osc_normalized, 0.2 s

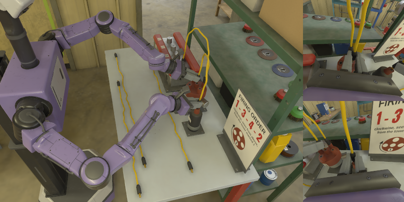R 713 -138 189, 86 29 -41, 32 -95 0, 15. L 750 16 197, 90 -21 -39, -23 -97 0, 15. Base. Camera 416 -791 935, 10 68 -73, 99 -14 1

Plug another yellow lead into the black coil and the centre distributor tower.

[0.001, 0.000, -0.041, 0.000, 0.000, 0.000, 1.00, 0.002, 0.000, -0.039, 0.000, 0.000, 0.000, 1.00, 0.000, 0.000, 0.000]
